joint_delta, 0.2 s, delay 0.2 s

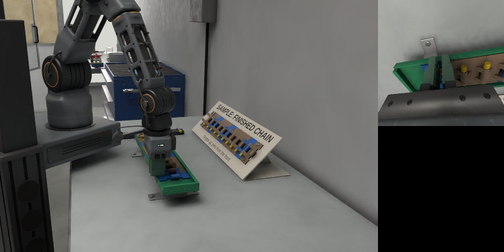R joints 89 31 122 -1 28 -54, 65 -377 70, -1 1 -100, 57 82 0, 8. Torso joints 584. Base. Camera -567 -981 459, 75 59 -29, 62 -78 2

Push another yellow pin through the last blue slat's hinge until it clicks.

R502500501506496492515 B500500500
